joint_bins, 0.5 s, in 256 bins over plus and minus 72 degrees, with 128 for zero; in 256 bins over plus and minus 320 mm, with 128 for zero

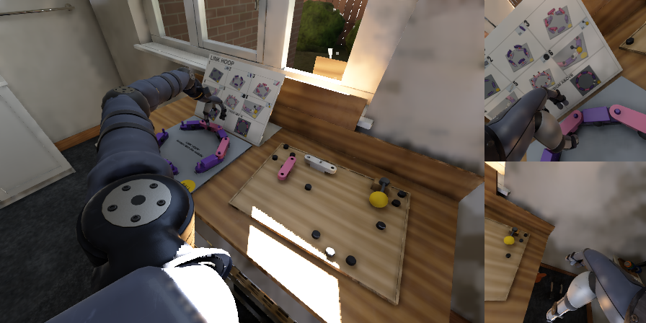R joints 111 36 -80 112 79 -96 74, 499 -97 1061, 0 0 -100, 100 0 0, 96, tips 15 -12 123, 21 106 124, 4 106 125, -13 107 122, -28 104 102. L joints 80 86 -93 44 123 -53 -39, 430 767 813, -3 -5 -100, -98 -20 4, 62, tips 15 -8 124, 24 -85 125, 6 -85 125, -10 -41 60, -22 -41 55. Torso joints 568. Head 56 43. Camera 96 69 1284, 41 60 -68, 83 -56 0

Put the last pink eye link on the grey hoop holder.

128 128 128 128 128 128 128 255 128 128 128 128 128 128 128 128 128 128 128 128 128 128 128 125 127 136 149 134 111 91 167 128 128 128 128 128 128 128 128 128 128 129 130 128 128 129 128 128 128
